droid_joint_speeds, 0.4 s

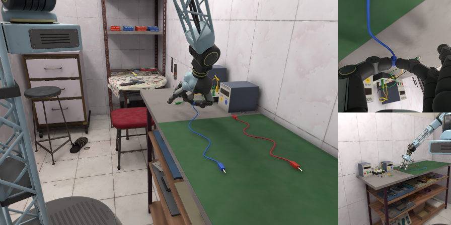R joints 80 71 49 114 135 -23 51, 577 -251 910, 30 43 -85, -52 82 23, 5, tips 0 -17 156, 30 99 175, 0 11 160, -30 96 176. Torso joints 686. Camera -100 -922 1242, 58 72 -37, 78 -62 2

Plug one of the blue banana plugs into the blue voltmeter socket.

[-0.26, -0.14, -0.28, 0.05, 0.32, 0.64, 0.79, 1.00, 0.000, 0.008, -0.007, 0.000, -0.006, 0.002, 0.000, -0.016, -0.011, 0.000, 0.000, 0.000, 0.000]
